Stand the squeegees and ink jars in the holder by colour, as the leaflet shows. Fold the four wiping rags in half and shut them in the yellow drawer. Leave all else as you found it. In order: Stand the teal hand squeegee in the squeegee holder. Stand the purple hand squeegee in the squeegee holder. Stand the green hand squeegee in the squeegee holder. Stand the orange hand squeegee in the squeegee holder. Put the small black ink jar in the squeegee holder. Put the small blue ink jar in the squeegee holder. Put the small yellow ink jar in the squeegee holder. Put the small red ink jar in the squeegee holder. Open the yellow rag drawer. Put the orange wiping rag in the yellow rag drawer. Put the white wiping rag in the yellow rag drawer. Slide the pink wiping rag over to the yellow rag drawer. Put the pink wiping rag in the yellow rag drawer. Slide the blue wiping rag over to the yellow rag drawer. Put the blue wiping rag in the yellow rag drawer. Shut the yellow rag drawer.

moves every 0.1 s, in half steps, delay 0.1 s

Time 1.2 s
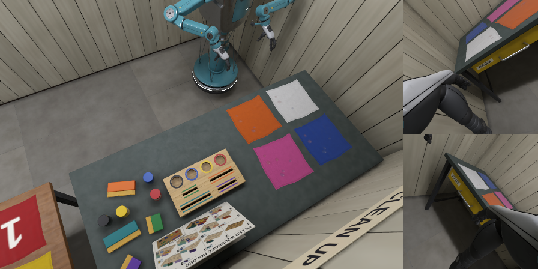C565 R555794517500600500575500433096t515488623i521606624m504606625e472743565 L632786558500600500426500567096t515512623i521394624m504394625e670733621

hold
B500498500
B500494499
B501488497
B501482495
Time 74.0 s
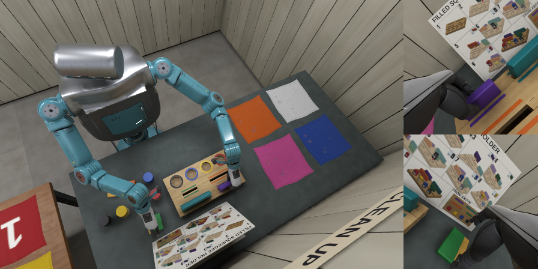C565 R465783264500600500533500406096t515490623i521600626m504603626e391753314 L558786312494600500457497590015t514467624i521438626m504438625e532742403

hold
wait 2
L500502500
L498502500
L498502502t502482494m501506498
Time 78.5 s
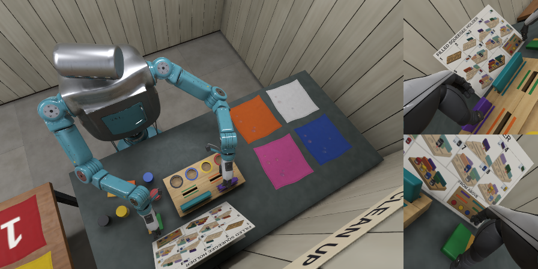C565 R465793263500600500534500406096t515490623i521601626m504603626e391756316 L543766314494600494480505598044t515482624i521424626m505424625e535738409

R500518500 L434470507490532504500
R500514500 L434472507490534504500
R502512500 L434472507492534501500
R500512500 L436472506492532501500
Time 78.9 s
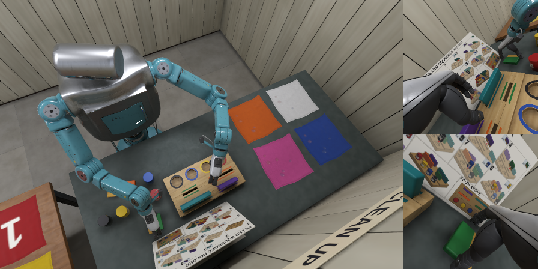C565 R465796263500600500534500406096t515490623i521601626m504603626e391757317 L529759315490599489504512599044t515482624i521424626m505424625e536739411

R500510500 L436470506490532502500
R500508500 L434472507490532502500
R500508500 L434472507490532502500
R500508500 L434472507490532504500
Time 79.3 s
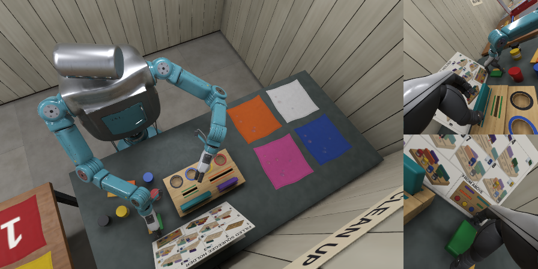C565 R465798263500600500534500406096t515490623i521601626m504603626e391757318 L515753316487598484528519594044t515482624i521424626m505424625e535739411

R500506500 L434470507490532504500
R500506500 L436470504490532502500
R500506500 L436472504490532502500
R500504500 L434472507490532502500
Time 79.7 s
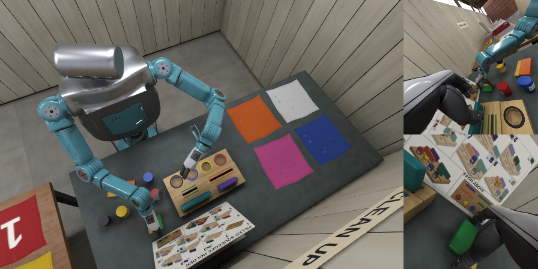C565 R465800263500600500534500406096t515490623i521601626m504603626e391757318 L501747317482596481549526583044t515482624i521424626m505424625e534740408

R500504500 L436472506490532502500
L438472506492532501500
R500502500 L444476505492528501500
R500502500 L452478504492524501500
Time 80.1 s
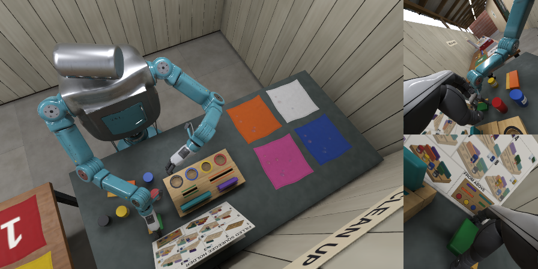C565 R465801263500600500534500406096t515490623i521601626m504603626e391758318 L487741318476595479566531568044t515482624i521424626m505424625e532740402

L466486504496516501500
L480492501498510500500
hold
hold
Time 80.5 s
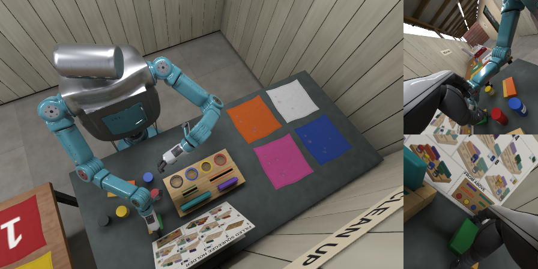C565 R465801263500600500534500406096t515490623i521601626m504603626e391758318 L480738319474594479573534559044t515482624i521424626m505424625e531740397

hold
R500502500
Rt500506501i500501500m500498500 L500500500
Rt500508501i500498500m500496500
Rt500508501
Rt500505500i500496500m500495500
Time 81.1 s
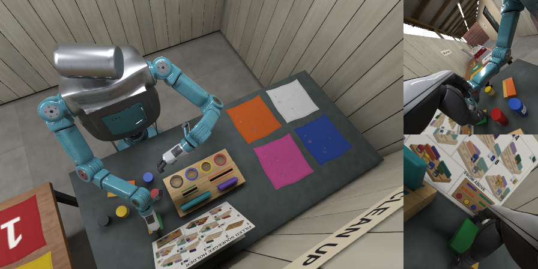C565 R465801263500600500534500406092t515495624i521601626m504602625e391758318 L480738319474594479573534559044t515482624i521424626m505424625e530740397

Rt500504500i500497500m500495500
Rt500504500i500497500m500495500
Rt500505500i500497500m500495500
Rt500505500i500497499m500495500
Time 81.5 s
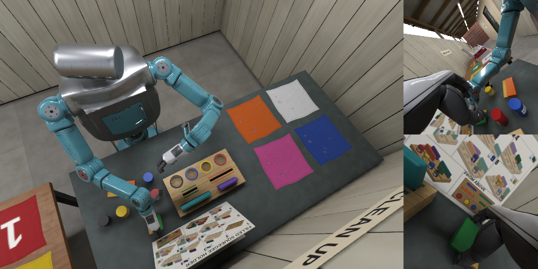C565 R465801263500600500534500406081t515500624i521596626m504597625e391758318 L480738319474594479573534559044t515482624i521424626m505424625e530740397

Rt501500500i500497500m500495500
Rt500501500i500501500m500499500
Rt500509500i500496501m500498500
Rt500519500i500491501m500495500
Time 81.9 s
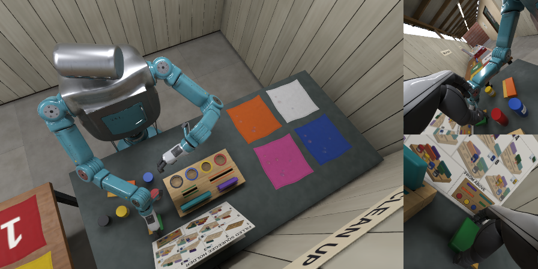C565 R465801263500600500534500406078t515502624i521595626m504595625e391758318 L480738319474594479573534559044t515482624i521424626m505424625e530740397

Rt501524499i500486501m500493500
Rt501522499m500492500
Rt501522499i500485501m500491500
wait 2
R500498500
R500492500
R500480500
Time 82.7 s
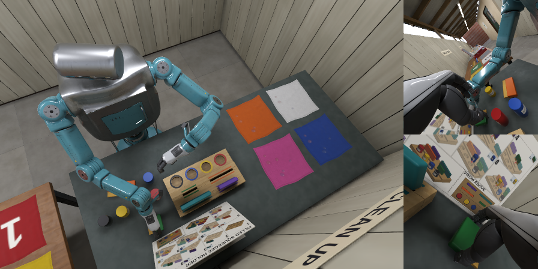C565 R465801263500600500534500406075t515505625i521594626m504594625e391758318 L480738319474594479573534559044t515482624i521424626m505424625e530740397

R500466500
R500450502
R499436504
R497424507
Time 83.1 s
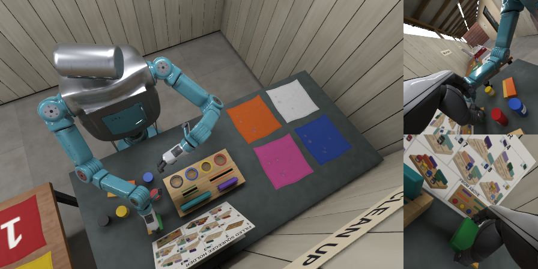C565 R465793264500600500534500406075t515505625i521594626m504594625e391757317 L480738319474594479573534559044t515482624i521424626m505424625e530740397

R495420509502498500500e499480480
R496426515505498495500e495484483
R497440521508498489500e485488482
R498458527509496482500e473494484
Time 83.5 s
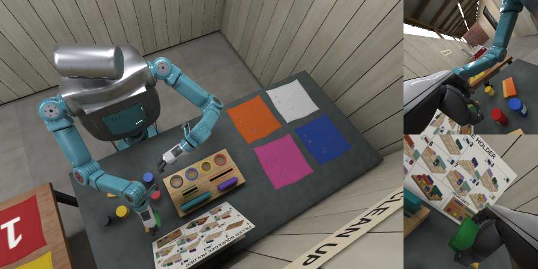C565 R465777266503600502535501406075t515505625i521594626m504594625e390753314 L480738319474594479573534559044t515482624i521424626m505424625e530740397

R497472531513494478500e464502488
R500482536516492475500e460510492
R500486538516492473500e462518500
R500488536516494473500
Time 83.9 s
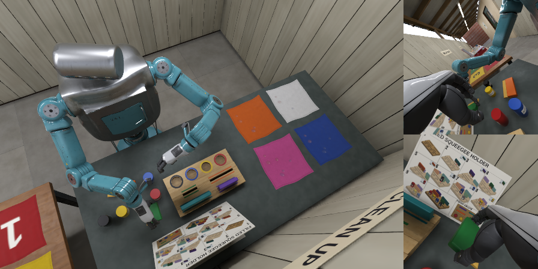C565 R465771274520597512540503408075t515505625i521594626m504594625e383754311 L480738319474594479573534559044t515482624i521424626m505424625e530740397

R500490536518494473500
R500490538518492471500
R500488538516492471500
R500488536516492473500
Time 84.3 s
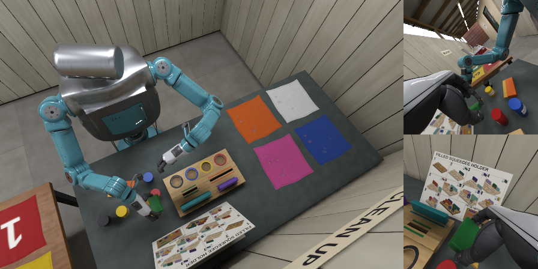C565 R466768283538589525545505411075t515505625i521594626m504594625e377759314 L480738319474594479573534559044t515482624i521424626m505424625e530740397

R500490536516492473500
R502490538516494471500
R502490538516494471500
R502490538516492473500
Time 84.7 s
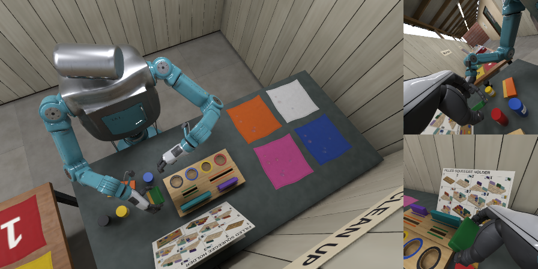C565 R466765291554576537551505414075t515505625i521594626m504594625e372765320 L480738319474594479573534559044t515482624i521424626m505424625e530740397

R500490538516492473500
R502490538516492471500
R502492538516492471500
R502492538516494473500
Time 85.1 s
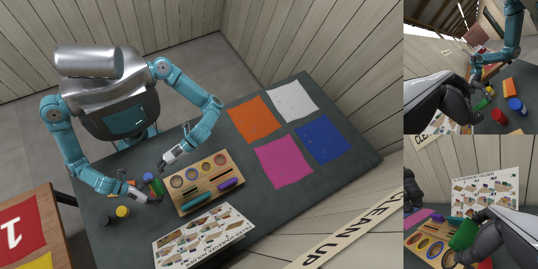C565 R467763300565559548557504418075t515505625i521594626m504594625e368771327 L480738319474594479573534559044t515482624i521424626m505424625e530740397

R502492536516494473500
R501492532514494475500
R502492526513494480500
R501496520508496487500
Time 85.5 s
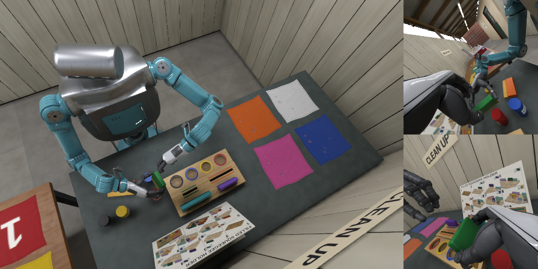C565 R468760308572540556561501421075t515505625i521594626m504594625e365775335 L480738319474594479573534559044t515482624i521424626m505424625e530740397

R502498512505498491500
hold
hold
R500500500
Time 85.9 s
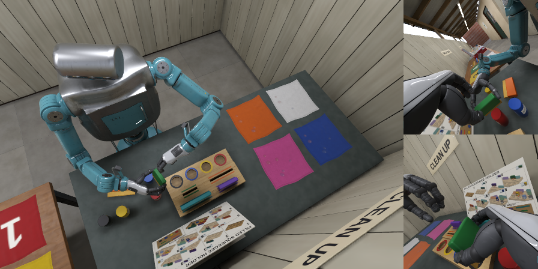C565 R468760310573534559562500422075t515505625i521594626m504594625e365777338 L480738319474594479573534559044t515482624i521424626m505424625e530740397

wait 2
L498502498
L493508497
L489516492
L482522489498500500500
L477526485
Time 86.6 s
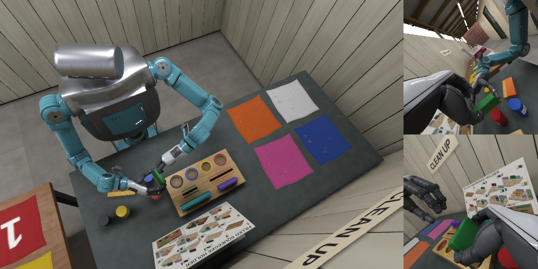C565 R468760310573534559562500422075t515505625i521594626m504594625e365777338 L479740318474594479573534559044t515482624i521424626m505424625e530741397

L475532484498498500500
L479532485
L484530488
L488530490
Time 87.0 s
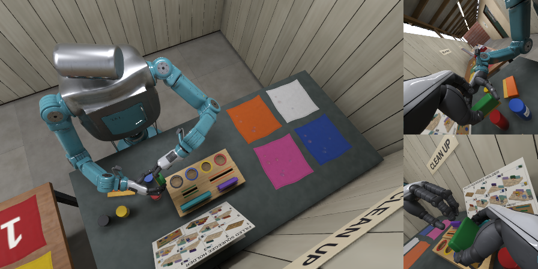C565 R468760310573534559562500422075t515505625i521594626m504594625e365777338 L474746315474594478573534560044t515482624i521424626m505424625e527745395

L490528491
L491526493
L491526495
L493524495
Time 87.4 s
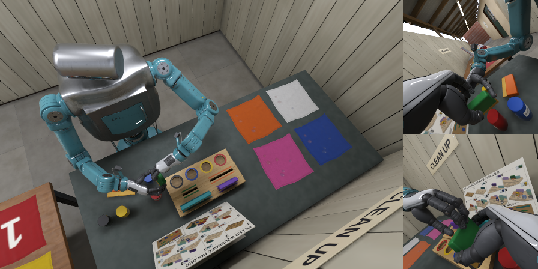C565 R468760310573534559562500422075t515505625i521594626m504594625e365777338 L472752313474594478573534560044t515482624i521424626m505424625e525748395

L495518495
L497512496
L500508498
hold
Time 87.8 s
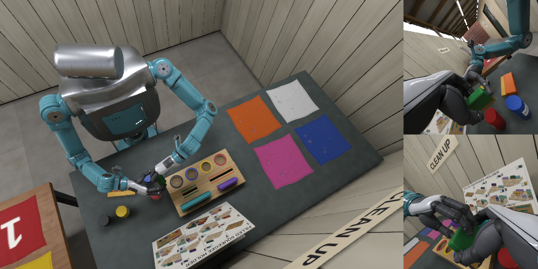C565 R468760310573534559562500422075t515505625i521594626m504594625e365777338 L471756312474594478573535560044t515482624i521424626m505424625e524749396

hold
hold
Lt500494500i500506500m499505500
hold
Lt500494500m500505500
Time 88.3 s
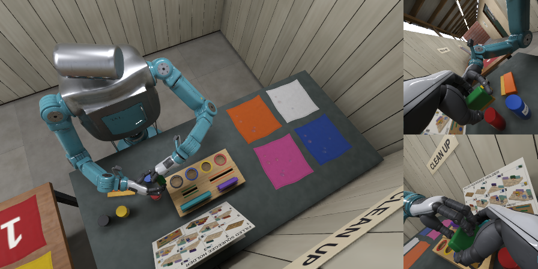C565 R468760310573534559562500422075t515505625i521594626m504594625e365777338 L471757312474594478573535560039t515480625i521426626m504427626e524750396

Lt500495500i500506500m500506500
Lt500495500i500506500m500505500
Lt500496500i500506500m500506500
Rt502522499i499486501 Lt500495500i500506500m500506500
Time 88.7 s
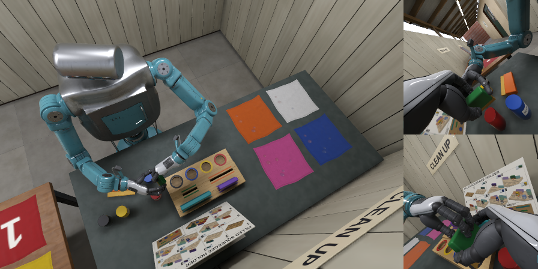C565 R468760310573534559562500422075t515505625i521594626m504594625e365777338 L471757312474594478573535560025t515474625i521434626m504433626e524750396

Lt500495500i500501500m500506500
Lt500495500m500500499
Lt500495500m500499499
Lt500499500i500502500m500502499
